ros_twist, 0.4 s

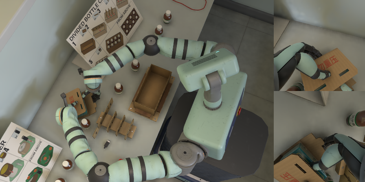R 616 118 32, 42 62 -67, -50 -46 -73, 48, tips 13 9 105, 18 70 105, 4 70 105. L 661 181 62, -3 -72 -69, -64 -52 57, 47, tips 13 -10 104, 18 -69 106, 4 -70 105. Base. Camera 215 419 1326, 14 -32 -94, -91 -41 0

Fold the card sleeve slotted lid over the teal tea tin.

right_twist: {linear: {x: -0.047, y: -0.048, z: 0.036}, angular: {x: 0.01, y: -0.03, z: 0.03}}
right_gripper: {position: 0.080}
right_thumb: {thumb_x: -0.003, thumb_y: -0.048, thumb_z: 0.002}
right_index: {index_x: 0.000, index_y: 0.045, index_z: -0.006}
right_middle: {middle_x: 0.000, middle_y: 0.038, middle_z: 0.001}
left_twist: {linear: {x: 0.001, y: 0.000, z: -0.002}, angular: {x: 0.00, y: 0.00, z: 0.01}}
left_gripper: {position: 0.044}
left_thumb: {thumb_x: 0.000, thumb_y: 0.000, thumb_z: 0.000}
left_index: {index_x: 0.000, index_y: 0.000, index_z: 0.000}
left_middle: {middle_x: 0.000, middle_y: 0.003, middle_z: 0.000}
cmd_vel: {linear: {x: 0.000, y: 0.000}, angular: {z: 0.000}}
